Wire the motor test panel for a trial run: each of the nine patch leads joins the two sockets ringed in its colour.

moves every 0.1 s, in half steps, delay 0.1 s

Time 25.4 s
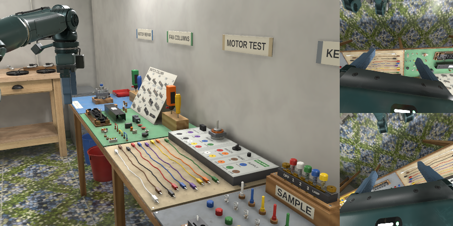C516 R429559497500600499485501599110e404516425 L397551601500600500485500599110e323515608

B553520525
B557522527
B560524529
B561524529
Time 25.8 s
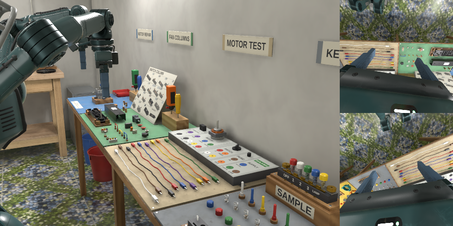C516 R451559518500600499477501597110e430516443 L410551620500600500477500597110e336515620

B561524529
B560523528
B557522527
B552520525
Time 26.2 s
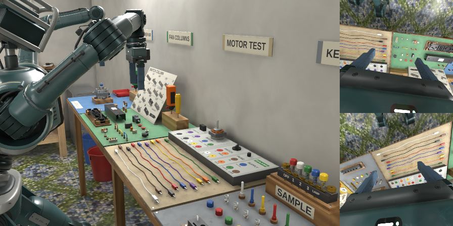C516 R476560547500600499468501595110e465516474 L425552644500600500468500595110e352515639

B546518522
B540515519
B532512515
B523509511
